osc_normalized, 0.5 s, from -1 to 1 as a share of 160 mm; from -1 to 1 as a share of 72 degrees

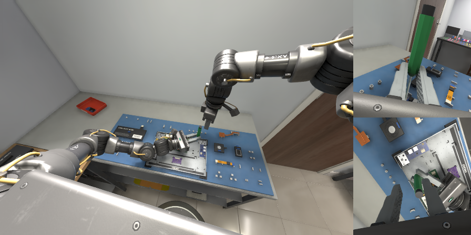R 510 -39 249, 0 0 -100, -98 21 0, 34. L 509 -7 129, 53 -85 0, -85 -53 0, 15. Base. Head 14 48. Camera 126 22 692, 65 16 -74, 24 -97 0

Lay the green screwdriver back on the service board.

[-0.142, -0.544, -0.381, 0.003, -0.003, 0.074, 0.61, 0.045, 0.242, 0.011, 0.192, 0.166, 0.105, 1.00, 0.000, 0.000, 0.000, 0.000, 0.000]
